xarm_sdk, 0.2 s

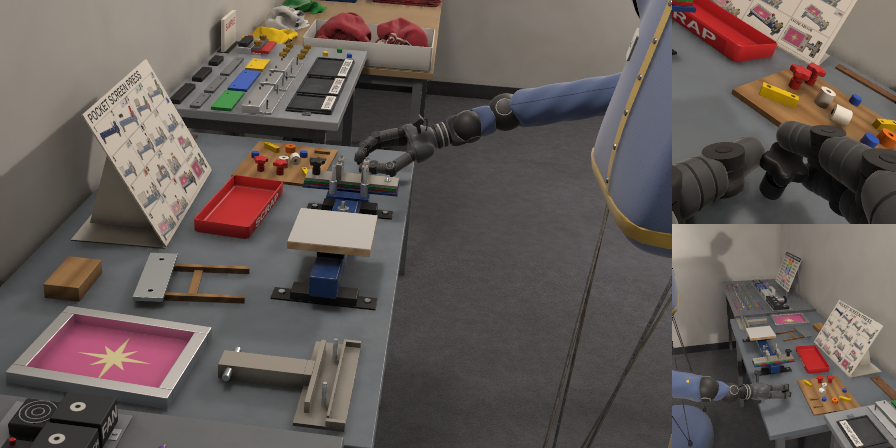R 586 -660 45, 92 26 -31, 36 -87 35, 16, tips 0 -25 177, 15 4 177, -15 23 178. Base. Camera 476 1348 801, 8 -90 -42, -99 -11 5
arm.set_servo_cartesian([585.6, -660.0, 45.0, 131.5, -62.6, 67.7])
arm.set_gripper_position(89)
arm.move_thumb(0.0, -25.1, 177.2)
arm.move_index(15.2, 4.2, 176.7)
arm.move_middle(-15.2, 22.6, 178.2)
base.move(0.0, 0.0, 0.0)

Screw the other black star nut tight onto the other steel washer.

arm.set_servo_cartesian([585.8, -659.9, 42.5, 131.5, -62.5, 67.7])
arm.set_gripper_position(6)
arm.move_thumb(0.0, -20.7, 176.3)
arm.move_index(15.2, 4.4, 177.1)
arm.move_middle(-15.2, 15.9, 176.2)
